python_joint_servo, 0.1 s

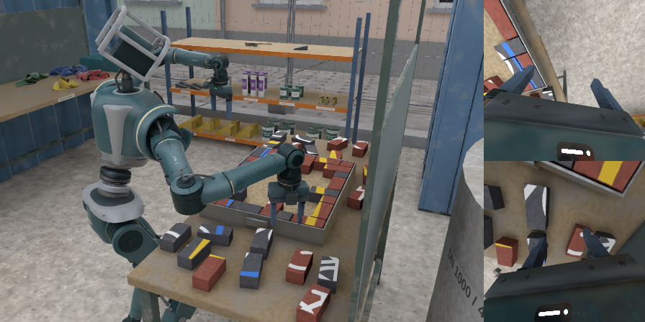R joints 118 112 -108 104 -97 101 -69, 254 -577 136, -1 1 -100, 88 -47 -1, 69. L joints 120 28 -110 91 -64 85 -122, 472 111 255, 0 0 -100, 0 100 0, 110. Torso joints 368. Base. Camera -469 -1368 811, 53 74 -41, 81 -58 0
right.servo_j([2.055, 1.958, -1.878, 1.818, -1.697, 1.764, -1.208])
right.gripper.move(0.069)
left.servo_j([2.095, 0.483, -1.915, 1.597, -1.112, 1.485, -2.129])
left.gripper.move(0.110)
torso.move(0.368)
base.move(0.000, 0.000, 0.000)

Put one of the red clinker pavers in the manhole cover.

right.servo_j([2.050, 1.964, -1.915, 1.651, -1.739, 1.693, -0.993])
left.servo_j([2.096, 0.483, -1.914, 1.595, -1.111, 1.488, -2.129])
torso.move(0.367)
